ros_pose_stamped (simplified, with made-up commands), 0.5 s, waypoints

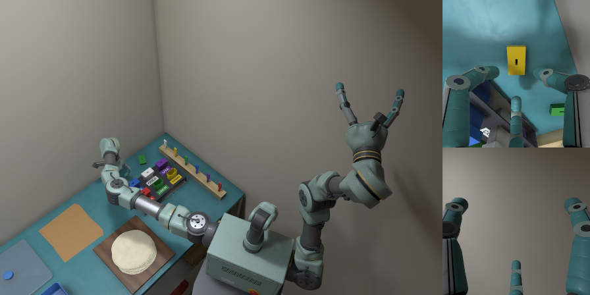R 229 -145 982, 96 21 18, 27 -86 -44, 142, tips 0 -82 147, 71 41 147, -71 41 147. L 269 768 70, 0 -1 -100, 38 93 -1, 57, tips 0 37 147, 32 -18 147, -32 -18 147. Base. Camera -511 -8 1533, 62 19 -76, 37 -93 7
right_pose: {position: {x: 0.2295, y: -0.1446, z: 0.9817}, orientation: {x: -0.636, y: 0.078, z: -0.724, w: 0.257}}
right_gripper: {position: 0.1421}
right_thumb: {thumb_x: 0.0000, thumb_y: -0.0818, thumb_z: 0.1467}
right_index: {index_x: 0.0708, index_y: 0.0408, index_z: 0.1467}
right_middle: {middle_x: -0.0708, middle_y: 0.0408, middle_z: 0.1467}
left_pose: {position: {x: 0.2694, y: 0.7683, z: 0.0702}, orientation: {x: -0.192, y: -0.981, z: 0.004, w: 0.001}}
left_gripper: {position: 0.0574}
left_thumb: {thumb_x: 0.0000, thumb_y: 0.0366, thumb_z: 0.1468}
left_index: {index_x: 0.0317, index_y: -0.0184, index_z: 0.1467}
left_middle: {middle_x: -0.0319, middle_y: -0.0184, middle_z: 0.1469}
base: {forward: 0.0000, left: 0.0000, turn_left: 0.000}

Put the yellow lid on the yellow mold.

right_pose: {position: {x: 0.2291, y: -0.1450, z: 0.9817}, orientation: {x: -0.635, y: 0.078, z: -0.724, w: 0.257}}
right_index: {index_x: 0.0707, index_y: 0.0408, index_z: 0.1468}
right_middle: {middle_x: -0.0707, middle_y: 0.0408, middle_z: 0.1468}
left_pose: {position: {x: 0.2685, y: 0.7712, z: 0.0261}, orientation: {x: -0.186, y: -0.983, z: 0.001, w: 0.002}}
left_gripper: {position: 0.0571}
left_thumb: {thumb_x: 0.0000, thumb_y: 0.0362, thumb_z: 0.1468}
left_index: {index_x: 0.0314, index_y: -0.0178, index_z: 0.1466}
left_middle: {middle_x: -0.0316, middle_y: -0.0179, middle_z: 0.1468}
base: {forward: 0.0002, left: -0.0001, turn_left: 0.000}
